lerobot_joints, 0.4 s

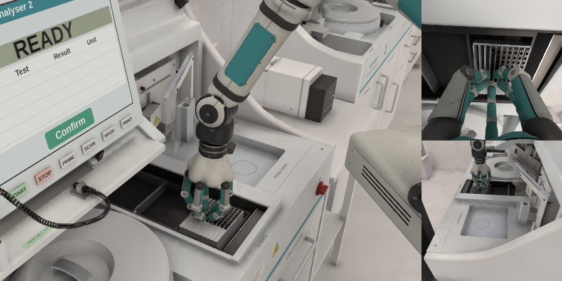R joints -58 45 108 11 26 -125, 312 441 59, -6 7 -100, -99 11 6, 23, tips 0 -20 147, 19 -6 146, 12 16 147, -12 16 146, -19 -6 147. Torso joints 878. Camera -553 695 792, 82 -24 -52, -26 -96 4
{"j1.pos": -57.8, "j2.pos": 45.1, "j3.pos": 107.5, "j4.pos": 11.0, "j5.pos": 26.2, "j6.pos": -125.5, "grip.pos": 15, "thumb_x.pos": 0.0, "thumb_y.pos": -20.1, "thumb_z.pos": 146.7, "index_x.pos": 18.9, "index_y.pos": -6.3, "index_z.pos": 146.3, "middle_x.pos": 11.5, "middle_y.pos": 15.6, "middle_z.pos": 146.6, "ring_x.pos": -11.6, "ring_y.pos": 15.5, "ring_z.pos": 146.4, "little_x.pos": -18.6, "little_y.pos": -6.3, "little_z.pos": 146.7, "t1.pos": 878.3}

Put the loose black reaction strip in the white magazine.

{"j1.pos": -57.9, "j2.pos": 43.7, "j3.pos": 108.1, "j4.pos": 10.2, "j5.pos": 27.0, "j6.pos": -122.4, "grip.pos": 20, "thumb_x.pos": 0.0, "thumb_y.pos": -25.0, "thumb_z.pos": 146.7, "index_x.pos": 24.6, "index_y.pos": -7.8, "index_z.pos": 146.6, "middle_x.pos": 14.5, "middle_y.pos": 20.2, "middle_z.pos": 146.6, "ring_x.pos": -14.6, "ring_y.pos": 20.3, "ring_z.pos": 146.3, "little_x.pos": -24.1, "little_y.pos": -7.8, "little_z.pos": 146.7, "t1.pos": 878.3}
